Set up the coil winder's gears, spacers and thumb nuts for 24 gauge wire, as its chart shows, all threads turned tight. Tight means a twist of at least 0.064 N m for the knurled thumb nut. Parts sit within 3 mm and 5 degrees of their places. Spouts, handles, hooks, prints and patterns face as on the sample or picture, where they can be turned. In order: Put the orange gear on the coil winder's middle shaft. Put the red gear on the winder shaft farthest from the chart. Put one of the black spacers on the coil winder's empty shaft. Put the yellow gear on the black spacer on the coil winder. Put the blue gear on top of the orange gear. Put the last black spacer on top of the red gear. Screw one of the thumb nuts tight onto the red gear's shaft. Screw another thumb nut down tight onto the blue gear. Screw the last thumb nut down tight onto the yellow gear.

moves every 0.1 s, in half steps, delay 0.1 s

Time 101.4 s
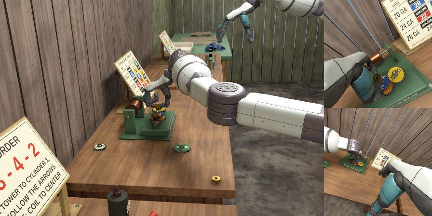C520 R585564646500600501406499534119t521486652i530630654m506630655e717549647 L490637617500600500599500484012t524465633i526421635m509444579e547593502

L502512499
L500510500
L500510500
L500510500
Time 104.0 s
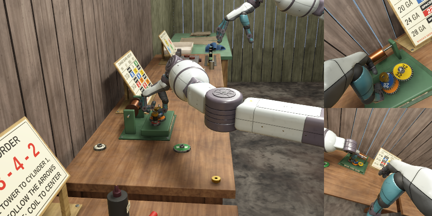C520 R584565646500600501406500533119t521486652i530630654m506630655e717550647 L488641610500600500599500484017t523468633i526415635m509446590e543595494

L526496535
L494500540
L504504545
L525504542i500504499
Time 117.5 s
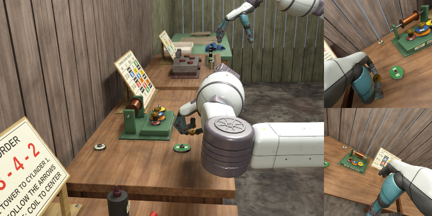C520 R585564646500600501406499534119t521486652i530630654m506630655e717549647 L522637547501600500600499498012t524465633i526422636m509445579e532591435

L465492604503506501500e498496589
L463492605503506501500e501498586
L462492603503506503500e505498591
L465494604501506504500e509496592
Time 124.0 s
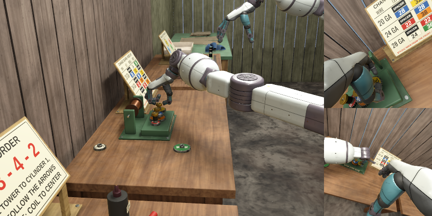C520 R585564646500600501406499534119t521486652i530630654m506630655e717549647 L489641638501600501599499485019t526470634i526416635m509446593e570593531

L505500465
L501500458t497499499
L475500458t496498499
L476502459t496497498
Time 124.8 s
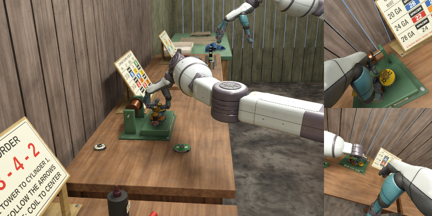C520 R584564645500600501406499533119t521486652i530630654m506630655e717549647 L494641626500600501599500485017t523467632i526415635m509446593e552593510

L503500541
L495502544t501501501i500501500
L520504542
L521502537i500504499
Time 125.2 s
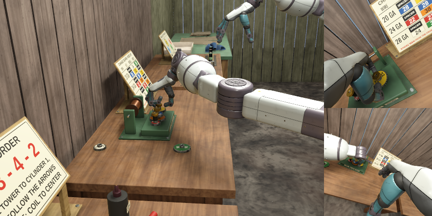C520 R585564646500600501406500534119t521486652i530630654m506630655e717549647 L496641635501600501599499485021t524469633i525410636m509446593e559593520

L498502539i501507499
L470502529i501507498
L450502502i500501500
L453502480i500499500
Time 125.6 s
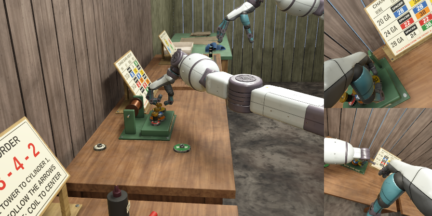C520 R586564646500600501406499534119t521486652i530630654m506630655e717549647 L491641639501600500599499484017t524469634i526417635m509446593e571594532

L480500466
L506498462i500499500
L494500456t496498499i500499500e439496430
L472500459
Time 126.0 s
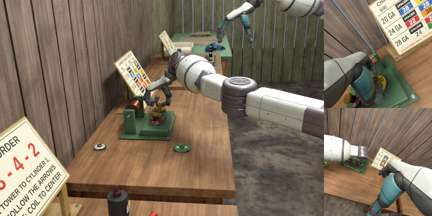C520 R586564646499600501406499534119t521486652i530630654m506630655e717550647 L490641631500600500599500484021t525471635i526415635m509446593e560594521

L482500459t496496498
L515502461
L545504483t501498499
L554500510t502500500
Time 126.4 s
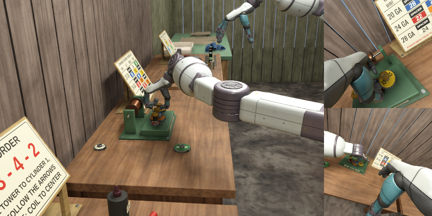C520 R584564645500600501406500533119t521486652i530630654m506630655e717550647 L493642626500600501599500484017t523467633i525415635m509446593e552594510

L528498535
L490500541t501501500
L479502532t500501500
L484502516i501503499
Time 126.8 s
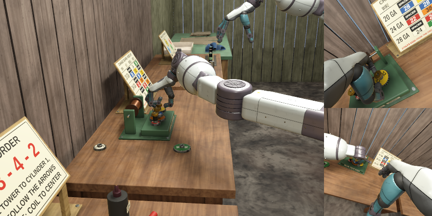C520 R585564646500600501406499534119t521486652i530630654m506630655e717549647 L493642632501600500599499485018t524468633i525414635m509446593e558594518

L491498503i500502500
L496498499i500501500
hold
Li500499500
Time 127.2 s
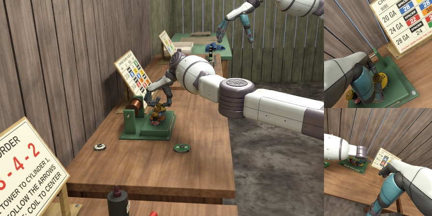C520 R585564645500600501406499534119t521486652i530630654m506630655e717549647 L492641632501600500599500485018t524469633i525416635m509446593e559594520

hold
hold
L506498498
L515498499
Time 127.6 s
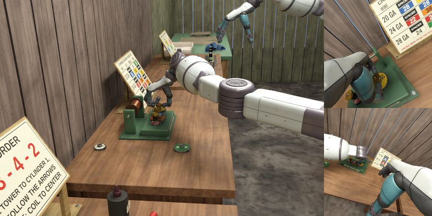C520 R585564646500600501406499534119t521486652i530630654m506630655e717549647 L492641632500600500599500484018t524469633i525415635m509446593e559594519

L528500510e500492500
L533500525
L514500537i500504499
L487502542i501507498
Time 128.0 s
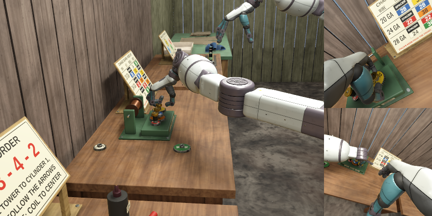C520 R585564646500600501406500534119t521486652i530630654m506630655e717549647 L496641636501600501599499484019t524469633i525412636m509446593e562593523

L462502519
L449502492i500501500
L461502471i500499501
L497500465
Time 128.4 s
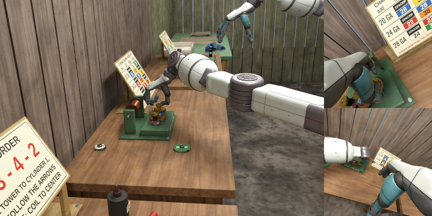C520 R585564646500600501406499534119t521486652i530630654m506630655e717549647 L489641637501600500599499484019t526470633i526416635m509446593e569594530

L515500463
L512502473t496498500
L507502489t496498500
hold
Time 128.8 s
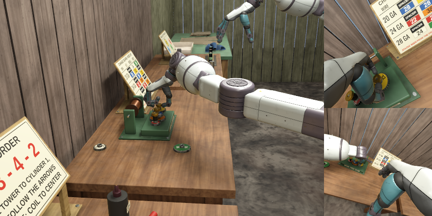C520 R585564645500600501406499533119t521486652i530630654m506630655e717549647 L491641632500600501599500485018t524469634i526415635m509446593e559594519

hold
hold
hold
L500498500t501498500i500503500
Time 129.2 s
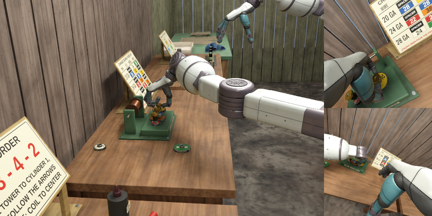C520 R585564646500600501406499534119t521486652i530630654m506630655e717549647 L491641632500600500599500485018t523468634i526415635m509446593e559594520

L501500504500502500500t501496500i500505500
L501500504500512500500i500505500
L501500502500522500500t501501499i501505500e482498477
L496500499500530500500i500501499
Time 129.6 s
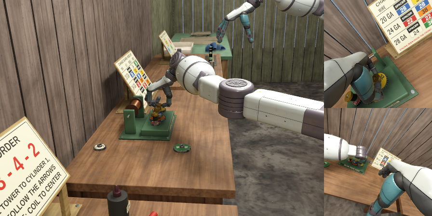C520 R585564646500600501406499534119t521486652i530630654m506630655e717549647 L492641633500600500597500474014t524467634i526420636m509446593e558594518

L497498499500536500500t501495497i501506497m500500498
L500500500502538499500t501487495i502511494m500501496
L498498501502538499500t501482494i503515493
L498498501502538499500t501484494m500500496
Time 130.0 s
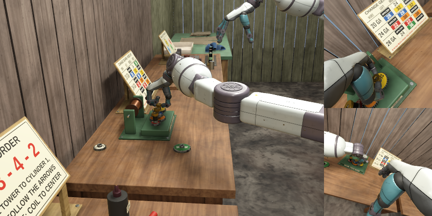C520 R585564646500600501406499534119t521486652i530630654m506630655e717549647 L492641633500600500586500449011t525465633i527422634m509446589e553596511

L498498501502538499500t501483494i503515493m500500496
L497500499499538498500m500500496e490500482
L496500499499538498500m500500496e494488487
L496500501502538499500m500500496
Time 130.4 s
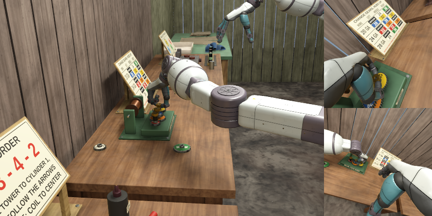C520 R585564646500600501406499534119t521486652i530630654m506630655e717549647 L491641633500600500568500427010t525465633i527422634m509446584e550596508

L496500501502536499500
L496500499501524497500m500500496
hold
hold
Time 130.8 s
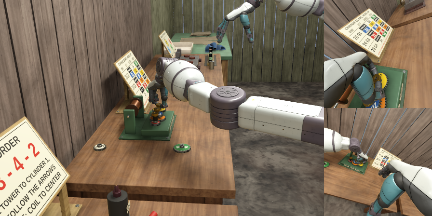C520 R585564646500600501406499534119t521486652i530630654m506630655e717549647 L491641633501600500557500418010t526465633i527422634m509446581e550598507

L497500499500500500500m500499498
hold
Lt499487495i501511496m500499499
Lt500496499i501504499m500500501
Lt500501500i501500500m500501501
Li501500500
Lt500501499i500499499
